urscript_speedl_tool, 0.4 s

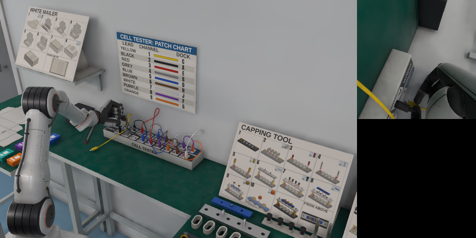R -258 904 1595, 86 40 31, -33 0 94, 0, tips 23 52 155, 26 78 157, 9 64 89, -15 61 79, -31 60 72. Base. Camera 983, 0 49 87, 100 1 0

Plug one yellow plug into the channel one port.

speedl(in_tool([0.010, 0.001, 0.010, 0.00, 0.00, 0.00]), a=5)
rq_move(255)
set_thumb([0.001, -0.003, 0.002])
set_index([0.000, 0.000, 0.000])
set_middle([0.000, 0.000, 0.000])
set_ring([0.000, 0.000, 0.000])
set_little([0.000, 0.000, 0.000])
set_base([0.000, 0.000, 0.000])
